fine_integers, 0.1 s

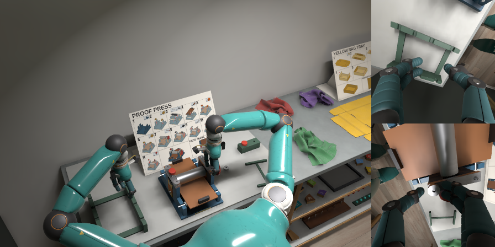R 383 -172 164, 2 0 -100, 95 -32 2, 34, tips 0 -26 145, 12 25 147, -12 24 147. L 454 184 180, -1 -1 -100, -98 -20 1, 42, tips 0 30 146, 12 -29 146, -12 -29 146. Base. Camera -372 443 1177, 65 -42 -63, -54 -84 0
38283,-17220,16363,25393,18315,191,3366,0,-2626,14534,1151,2483,14667,-1152,2418,14664,45390,18416,18000,24274,-19744,-102,4205,0,3023,14577,1152,-2863,14625,-1151,-2920,14608,0,0,0

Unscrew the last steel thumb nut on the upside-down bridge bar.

38337,-17127,16364,29206,11386,236,3376,0,-2594,14529,1152,2476,14663,-1152,2458,14659,45377,18406,18068,24276,-19745,-86,4205,0,3019,14583,1152,-2862,14623,-1152,-2908,14615,4,1,1
